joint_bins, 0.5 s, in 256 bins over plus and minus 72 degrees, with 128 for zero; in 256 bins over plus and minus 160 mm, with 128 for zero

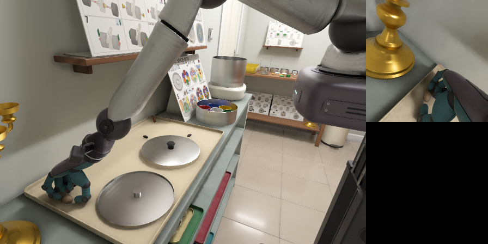R joints -32 80 2 66 18 -4 -2, 608 380 2, -6 17 -98, 95 32 0, 21, tips 17 22 106, 17 72 107, 7 44 74, -10 40 66, -21 39 59. Torso joints 866. Base. Camera 199 620 400, 38 -84 -40, -90 -43 4

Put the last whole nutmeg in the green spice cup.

128 128 128 127 128 128 128 37 128 132 128 128 124 128 128 128 128 128 128 128 128 128 128 128 128 128 128
